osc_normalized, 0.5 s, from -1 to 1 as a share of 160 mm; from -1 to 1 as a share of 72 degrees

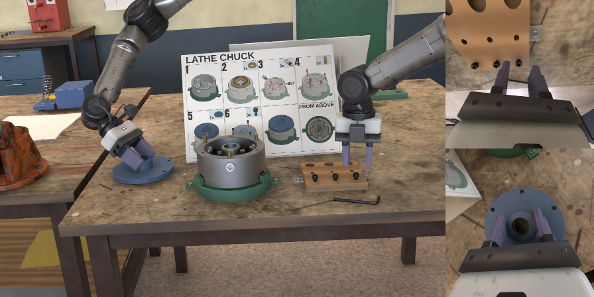R 449 -376 41, -7 74 -67, 100 10 -1, 48. L 332 145 65, 0 0 -100, -22 98 0, 36. Base. Camera 1381 438 499, -80 -49 -34, -50 86 -7

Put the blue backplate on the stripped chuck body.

[0.007, -0.007, 0.501, 0.000, 0.000, 0.000, 0.19, -0.004, 0.000, 0.001, 0.000, 0.000, 0.000, 0.24, 0.000, 0.000, 0.000]
